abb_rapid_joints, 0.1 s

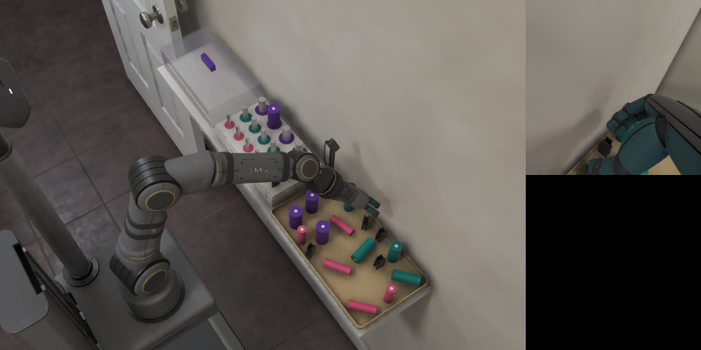R joints -10 13 -23 102 -36 30 101, 566 -149 132, 48 12 -87, 25 -97 0, 41, tips 13 12 105, 18 66 106, 4 66 105. Torso joints 478. Base. Camera 12 -651 1347, 28 48 -83, 83 -56 -4
MoveAbsJ [-9.6,13.4,-23.0,102.1,-35.9,29.7,100.7], vmax, fine, tool0;
g_MoveTo 41.4;
Set_thumb [12.8,12.3,104.5];
Set_index [17.9,66.2,105.5];
Set_middle [3.7,66.4,105.4];
Set_torso [478.1];
Set_base [0.0,0.0,0.0];

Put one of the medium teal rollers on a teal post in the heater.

MoveAbsJ [3.3,18.5,-20.5,97.9,-25.2,23.1,85.7], vmax, fine, tool0;
Set_thumb [12.9,12.4,104.5];
Set_middle [3.7,66.0,105.4];
Set_base [0.1,0.1,0.0];
